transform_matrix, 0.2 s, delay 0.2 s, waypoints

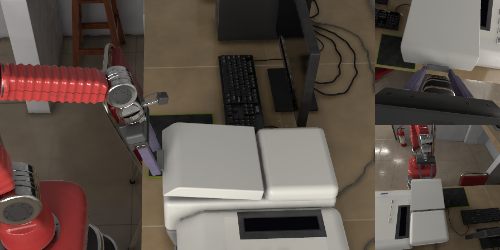R 386 67 262, 28 0 -96, 0 -100 0, 73. Camera 422 -1017 1523, 3 69 -72, 100 -4 0
matrix: 0.959 0.001 0.285 0.386 0.001 -1.000 -0.001 0.067 0.285 0.001 -0.959 0.262; gripper: 0.073

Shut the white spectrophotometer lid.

matrix: 0.965 0.009 0.263 0.389 0.007 -1.000 0.009 0.066 0.263 -0.007 -0.965 0.231; gripper: 0.065
